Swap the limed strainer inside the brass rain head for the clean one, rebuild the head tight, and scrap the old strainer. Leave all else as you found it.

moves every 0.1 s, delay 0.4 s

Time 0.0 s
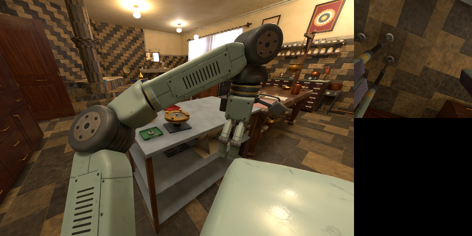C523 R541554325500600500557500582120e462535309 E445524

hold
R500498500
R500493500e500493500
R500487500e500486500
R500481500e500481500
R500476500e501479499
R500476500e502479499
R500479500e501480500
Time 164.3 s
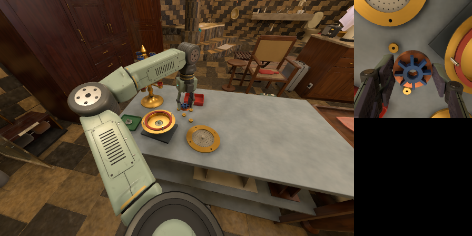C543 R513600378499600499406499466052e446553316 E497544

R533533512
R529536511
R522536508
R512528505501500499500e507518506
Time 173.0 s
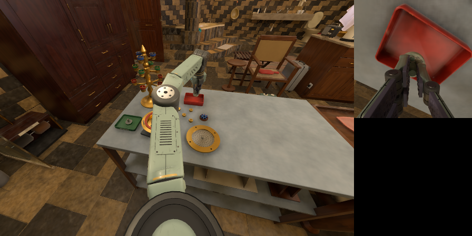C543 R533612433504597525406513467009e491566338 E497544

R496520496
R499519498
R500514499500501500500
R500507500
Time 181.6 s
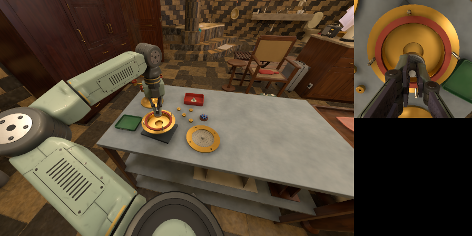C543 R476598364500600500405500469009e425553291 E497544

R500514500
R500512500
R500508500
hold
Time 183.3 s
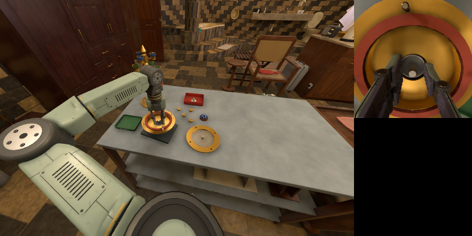C543 R476615364500600500405500469030e422562291 E497544

R521469507
R537481513
R547494518
R550502519
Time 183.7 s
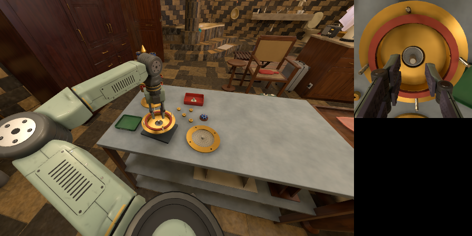C543 R476602364500600501405500468038e424557291 E497544

R552508519500500500500e532502537
R551511519
R551514519
R551517518
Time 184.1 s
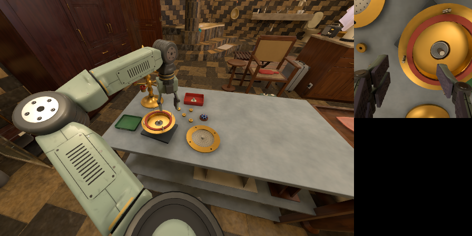C543 R493595370500600500405500469066e432550301 E497544

R549521517
R547524518
R545527517
R541529515
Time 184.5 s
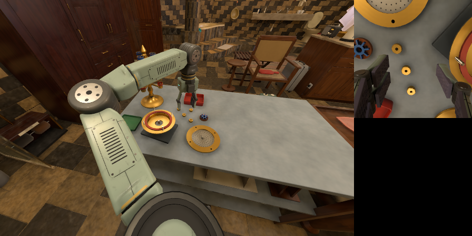C543 R515600378500600499405500468066e447551317 E497544

R531530511
R519527507
R507515504
hold
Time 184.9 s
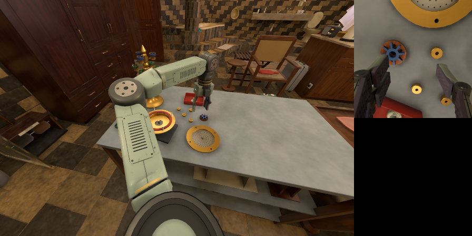C543 R536611386500600499405499468066e464556328 E497544

R500500500
hold
R500503500
R500512500
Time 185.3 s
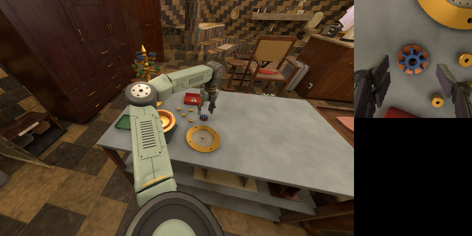C543 R543620389500600500405500468066e472561333 E497544

R500522500
R500524500
R500519500
R500510500
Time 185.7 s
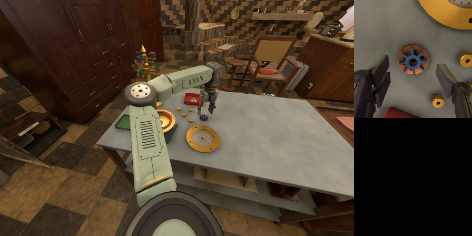C543 R543621389500600500405500469066e472561333 E497544

hold
hold
R500500500500500500460
R500500500500500500460
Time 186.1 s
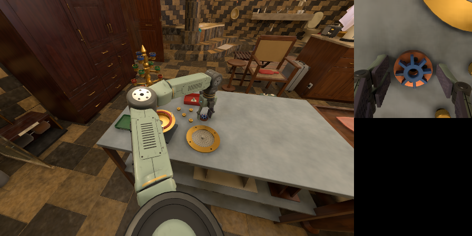C543 R543630389500600500405500468066e471565334 E497544

R500500500500500500460
R500500500500500500460
R500500500500500500460
R500500500500500500490
R500500500500500500490
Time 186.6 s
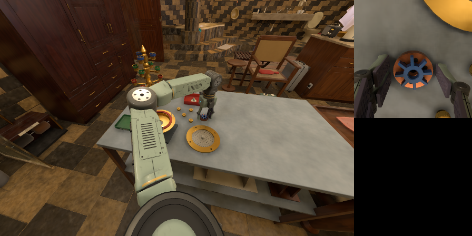C543 R543630389500600500405500468061e471566334 E497544

R500500500500500500490
hold
hold
R500493500
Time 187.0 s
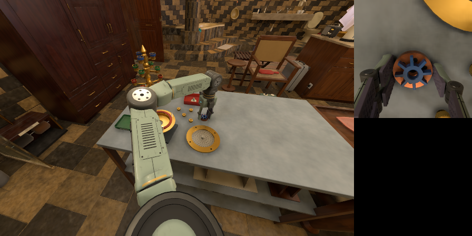C543 R543630389500600500405500468053e471566334 E497544

R500485500
R500475500
R498467499
R489460496
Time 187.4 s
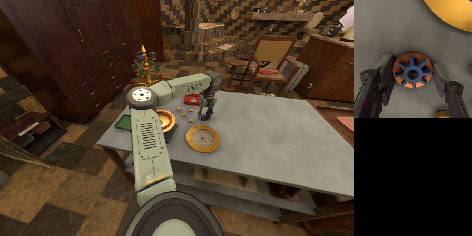C543 R543630389500600500405500468052e471566334 E497544

R477457492
R466464488e473485484
R457471485
R452478482
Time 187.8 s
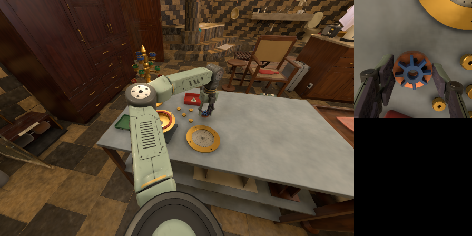C543 R543620388500600500405500469052e471561333 E497544

R450482481
R450487482
R448490482
R448493481
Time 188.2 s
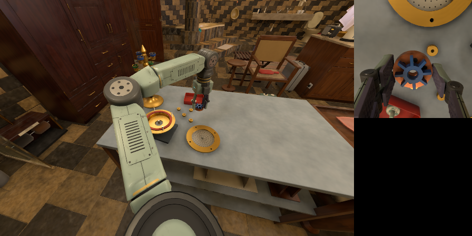C543 R529604383500600501405500468052e460553325 E497544

R449496481
R447499481
R450501482e471508467
R458505485
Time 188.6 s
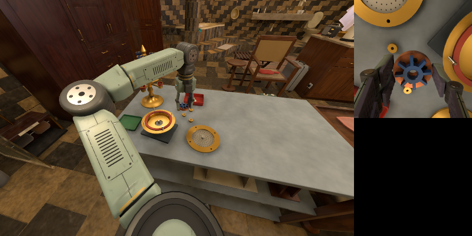C543 R507598375500600501405500468052e443550312 E497544

R470507489
R483506494
hold
hold
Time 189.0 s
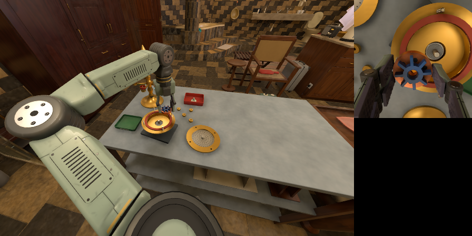C543 R484597367500600500405500469052e429552297 E497544

R501499500
R500501500
R500509500
R500519500
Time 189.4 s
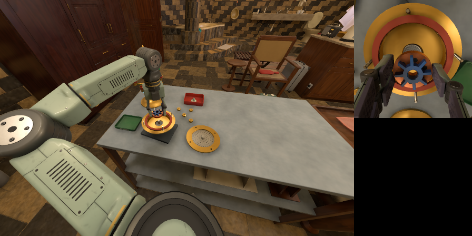C543 R476600364500600500405500469052e424554291 E497544

R501523500
R501523500
R500518500
R500513499
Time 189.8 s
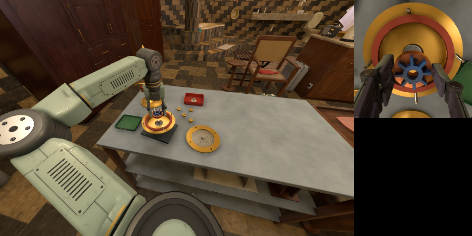C543 R476601364500600500405500468052e424555291 E497544

R500510500
R500510500
R500507500
R500503500
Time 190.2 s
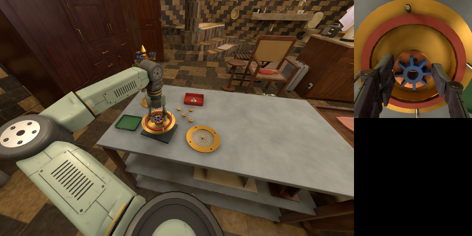C543 R476611364500600500405500468052e423559291 E497544

hold
hold
R500501500500500500514
hold
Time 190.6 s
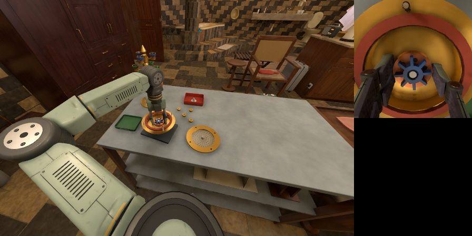C543 R476615364500600500405500468052e422561292 E497544

hold
hold
hold
hold
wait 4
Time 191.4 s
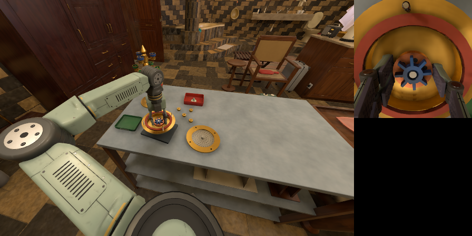C543 R476615364500600500405500468056e422561292 E497544

R500486500
R500471500500499500476
R501460500
R506457499500499500500
R522467495500499500500
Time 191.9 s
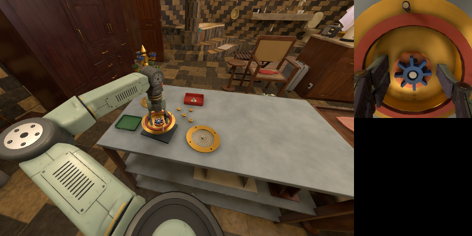C543 R476615364500600500405500468066e422561292 E497544

R539481490500499500500
R549495487500498501500e515491517
R554504486500498500500
R554511486500498500500
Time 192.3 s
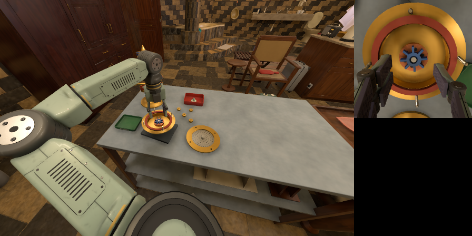C543 R477600364500600500406500467054e425554291 E497544

R553515486500498500500
R553520486500498499500e521506528
R550524488e521519533
R548529488499499499500e523519532
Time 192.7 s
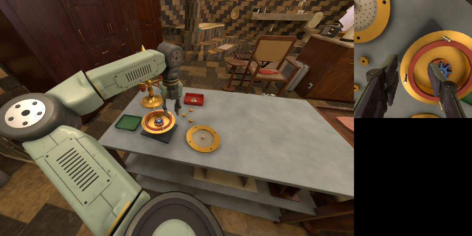C543 R497595359500600501406500465042e431549298 E497544

R544532488e524513527
R532531492500499499500
R519527495
R508516498
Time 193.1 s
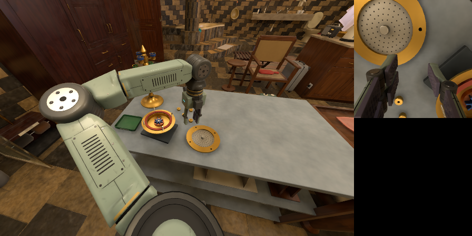C543 R520604353499600501407500462042e441551310 E497544

hold
R499500500
hold
R500502500
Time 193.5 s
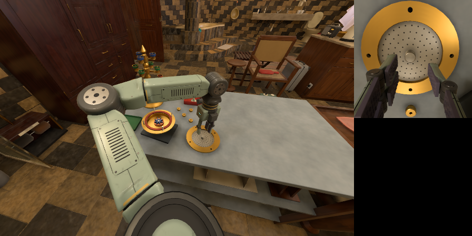C543 R534617349500600500408500461042e449556320 E497544

R501512500
R500522500
R500523501
R500517500
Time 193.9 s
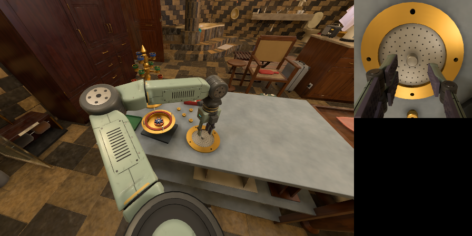C543 R535619349500600500408500461042e449556320 E497544

R500510500
R500503500
hold
R500500500501500501460
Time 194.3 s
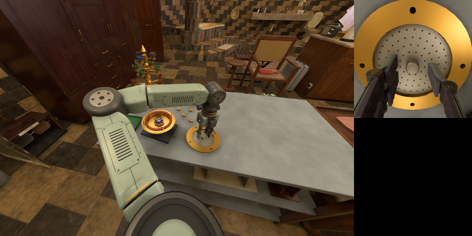C543 R535626349500600500408500461042e449559321 E497544

R500500500501500501460
R500500500500500500460
R499500500500500500463
hold
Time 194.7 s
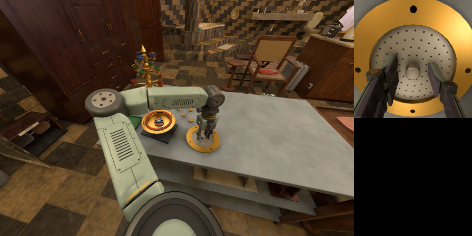C543 R535629349500600500408500461042e449561321 E497544

hold
R500500500
hold
hold
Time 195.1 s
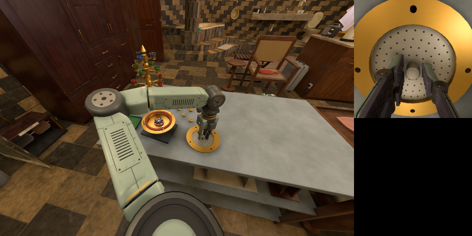C543 R535629349500600501408500461021e449560321 E497544

hold
hold
hold
R500493500
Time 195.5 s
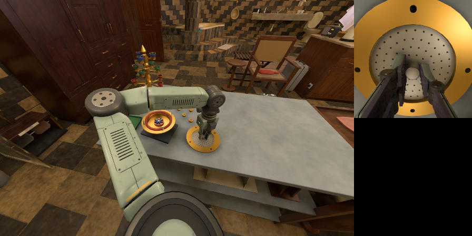C543 R535629349500600501408500461019e449560321 E497544

R500485500
R500473500
R500462500500499499500
R496454501
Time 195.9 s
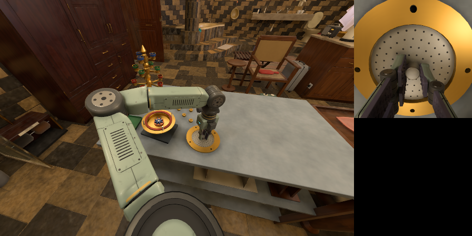C543 R535629349499600501408500461018e449560321 E497544

R490451503e496484490
R479454505
R469461508
R460470511500499500500
